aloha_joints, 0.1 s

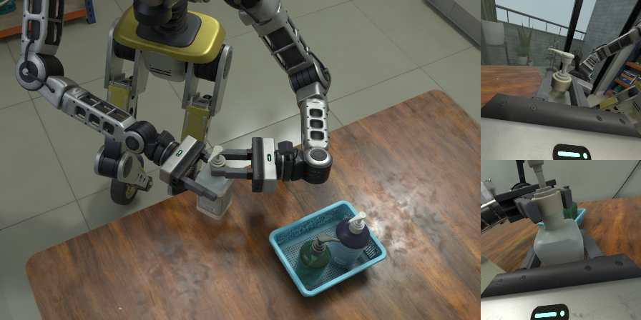R joints 42 -1 -83 77 -158 1 20, 376 279 101, 23 97 -10, 97 -23 0, 65. L joints -8 36 18 97 126 -85 99, 374 269 167, 28 -96 -2, -96 -28 0, 32. Torso joints 377. Camera 1004 425 1042, -60 -10 -80, -27 96 8
[-0.139, 0.632, 0.323, 1.689, 2.191, -1.477, 1.720, 0.29, 0.734, -0.016, -1.455, 1.342, -2.766, 0.021, 0.355, 0.59, 0.377]

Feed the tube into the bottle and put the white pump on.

[-0.139, 0.632, 0.318, 1.684, 2.184, -1.478, 1.718, 0.21, 0.734, -0.016, -1.455, 1.343, -2.766, 0.022, 0.355, 0.49, 0.377]
